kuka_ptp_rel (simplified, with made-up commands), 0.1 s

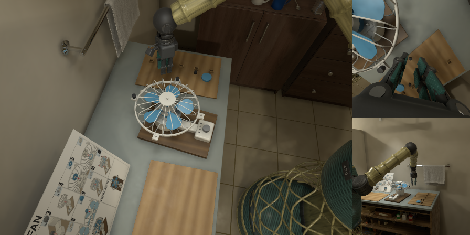R joints 130 33 24 84 -47 -60 -11, 849 -375 172, 1 1 -100, 50 -87 0, 26. Torso joints 609. Base. Camera 721 311 939, 5 -50 -86, -99 -16 4

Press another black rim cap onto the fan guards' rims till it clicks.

PTP_REL {A1 -1.33, A2 0.54, A3 -0.08, A4 0.38, A5 -1.19, A6 1.46, A7 -0.68}
